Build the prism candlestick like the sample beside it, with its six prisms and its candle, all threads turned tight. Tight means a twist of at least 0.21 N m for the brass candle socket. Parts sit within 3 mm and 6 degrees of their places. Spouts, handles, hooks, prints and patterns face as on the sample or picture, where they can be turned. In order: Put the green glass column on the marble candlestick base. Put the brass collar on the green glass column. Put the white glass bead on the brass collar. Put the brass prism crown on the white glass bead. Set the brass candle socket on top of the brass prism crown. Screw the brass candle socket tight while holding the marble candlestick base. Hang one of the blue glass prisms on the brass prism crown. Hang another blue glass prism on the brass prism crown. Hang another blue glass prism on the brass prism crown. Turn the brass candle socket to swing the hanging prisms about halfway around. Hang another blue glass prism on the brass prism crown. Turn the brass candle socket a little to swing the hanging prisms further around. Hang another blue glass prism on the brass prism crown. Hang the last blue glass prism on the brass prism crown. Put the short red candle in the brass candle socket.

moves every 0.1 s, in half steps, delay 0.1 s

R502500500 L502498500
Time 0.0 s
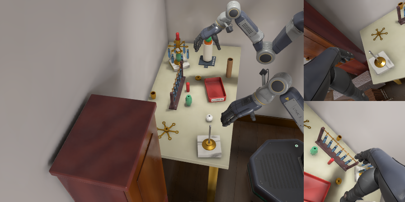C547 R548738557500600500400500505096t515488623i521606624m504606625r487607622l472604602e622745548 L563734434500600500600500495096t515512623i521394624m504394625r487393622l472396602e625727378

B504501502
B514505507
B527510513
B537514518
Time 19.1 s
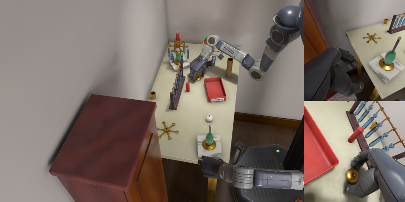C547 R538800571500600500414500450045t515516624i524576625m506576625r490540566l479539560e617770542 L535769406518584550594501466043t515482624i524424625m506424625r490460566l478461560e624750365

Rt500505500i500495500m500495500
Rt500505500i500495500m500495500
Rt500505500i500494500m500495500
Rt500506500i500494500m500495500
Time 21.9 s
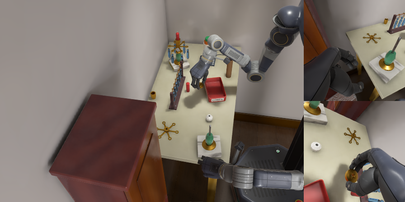C547 R535770523498600507425503434029t515522624i524566626m506566625r490542556l478542551e610769540 L535769406518584550594501466043t515482624i524424625m506424625r490460566l478461560e624750365

R503462406496486500500
R503462404496488500500
R503462404496488500500
R503462406496488500500
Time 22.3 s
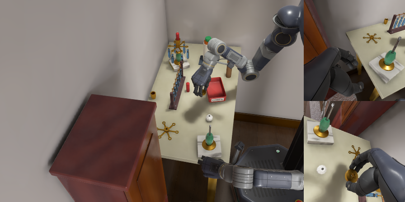C547 R536762501498600505431502427029t515522624i524566626m506566625r490542556l478542551e600766539 L535769406518584550594501466043t515482624i524424625m506424625r490460566l478461560e624750365

R503464406496488500500
R505468404496488500500
R506472402496488500500
R504476402496486500500
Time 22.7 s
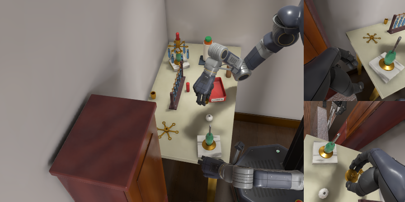C547 R536754479499600503438501421029t515522624i524566626m506566625r490542556l478542551e588760535 L535769406518584550594501466043t515482624i524424625m506424625r490460566l478461560e624750365

R506482400496486500500
R508488400496488500500
R506500414498490500500
R506514438498492500500e488490479
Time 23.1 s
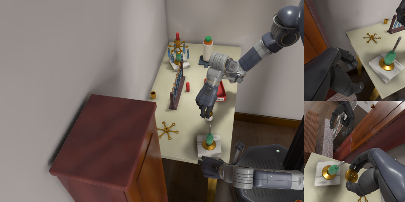C547 R537751456500600501447500415029t515522624i524566626m506566625r490542556l478542551e578754525 L535769406518584550594501466043t515482624i524424625m506424625r490460566l478461560e624750365

R505518466
R503510490
hold
hold
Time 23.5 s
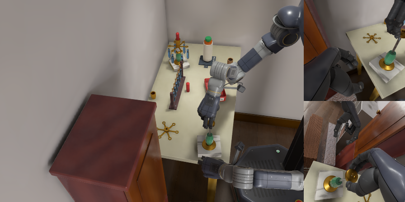C547 R538754447500600500450500413029t515522624i524566626m506566625r490542556l478542551e577752522 L535769406518584551594501466043t515482624i524424625m506424625r490460566l478461560e624750365

hold
hold
hold
R502496504
hold
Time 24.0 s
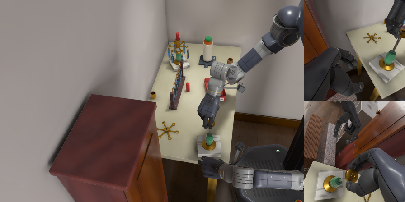C547 R538754447500600500450500413029t515522624i524566626m506566625r490542556l478542551e577753522 L535769406518584551594501466043t515482624i524424625m506424625r490460566l478461560e624750365

hold
hold
R502504502500500502500
R502508504498500504500
R502510504
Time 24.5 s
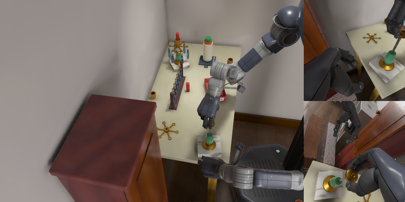C547 R537754447499600500450499413029t515522624i524566626m506566625r490542556l478542551e577753522 L535769406518584551594501466043t515482624i524424625m506424625r490460566l478461560e624750365

R502514502
R502532502
R502550502
R502564502
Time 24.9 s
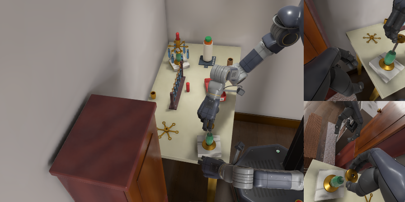C547 R537758447498600499450498413029t515522624i524566626m506566625r490542556l478542551e580756523 L535769406518584551594501466043t515482624i524424625m506424625r490460566l478461560e624750365

R502568502
R504550502
R504528502
R502510502
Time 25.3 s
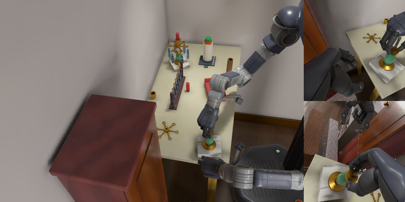C547 R537773447498600499450498414029t515523624i524566626m506566625r490542556l478542551e588761525 L535769406518584551594501466043t515482624i524424625m506424625r490460566l478461560e624750365

hold
R502498502
hold
Rt501510499i499495499m500495499r500501500
Rt500503500i500498500m500498500
Rt500499500i500501500m500501500r500499500
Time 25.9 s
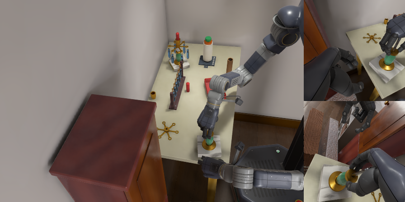C547 R537773447498600499450498414029t515522625i524566626m506566626r490542556l478542551e589762525 L535769406518584551594501466043t515482624i524424625m506424625r490460566l478461560e624750365

R502500502t500498500i500502500m500502500r500499500
Rt500497499i500503499m500503499
Rt500496500i500504500m500504500
Rt500494500i500510500m500510500r500500503l501498502
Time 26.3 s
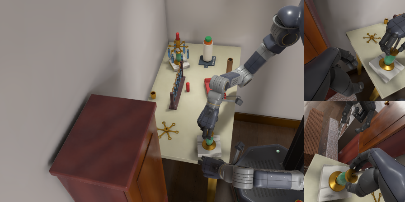C547 R537774447498600499450498414035t515519624i524569625m506569625r490542556l478542551e589762525 L535769406518584551594501466043t515482624i524424625m506424625r490460566l478461560e624750365

Rt500497500i500508500r500499504l500499503
Rr500499508l501498506
Rr500499506
Rl500500503
